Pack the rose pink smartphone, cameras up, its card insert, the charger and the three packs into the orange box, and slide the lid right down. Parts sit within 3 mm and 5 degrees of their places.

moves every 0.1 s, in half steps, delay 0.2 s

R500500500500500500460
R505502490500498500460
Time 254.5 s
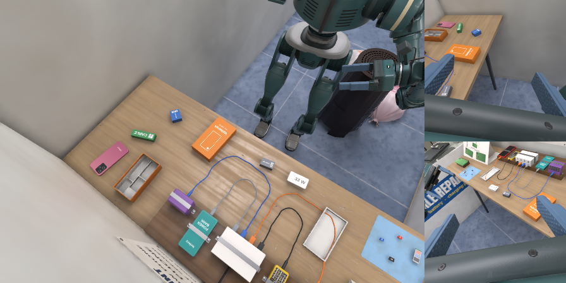C564 R509611434526543413404505474110e474655506 L587651374411536527540534585110e671693384

R511508474502494499460
R521516455504488499460
R531524438506482498464e495484487
R543536423508478499500e491492450
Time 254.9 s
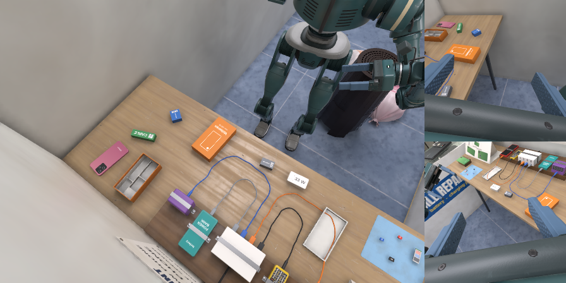C564 R511612430529544415405505471084e474654506 L587651374411536527540534585110e671693384

R555548410508476499500e492510409
R564560406510474503500
R569570413510476505500
R569580423511478506500
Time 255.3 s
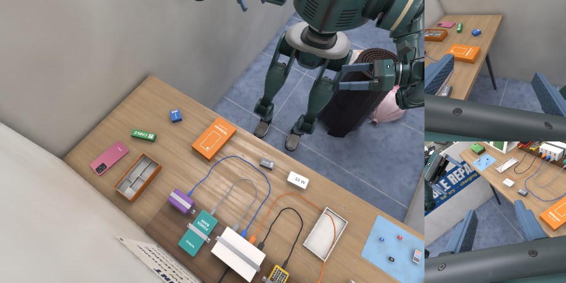C564 R521621412543549424411508455053e473653496 L587651374411536527540534585110e671693384

R565590431513480510500
R556602441514484514500
R547614449515486516500
R530618462514488518500
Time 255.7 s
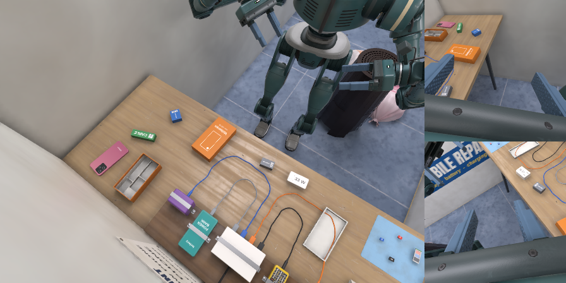C564 R535640396550559437419508442053e475659475 L587651374411536527540534585110e671693383

R514622475514490520500
R499610486513494521500
R487592494509496518500
R485566500507498512500
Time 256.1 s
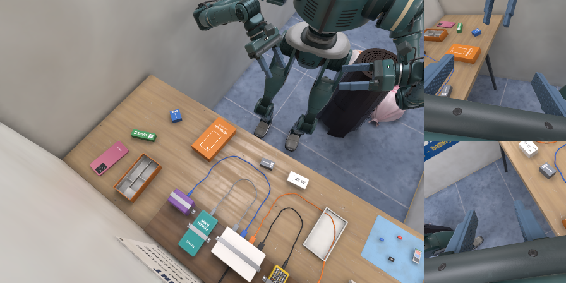C564 R540668388545574450423503436053e479668468 L587651374411536527540534585110e671693383

R486542503506500509500
R492522501
hold
hold
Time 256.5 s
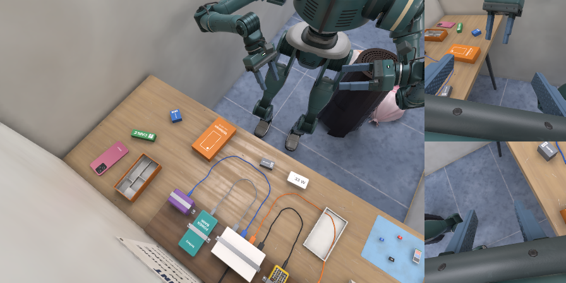C564 R538679388540579453424500435053e480670470 L587651374411536527540534585110e671693383

hold
B504500503
B514501512
B527502524
R499502496 B540503535
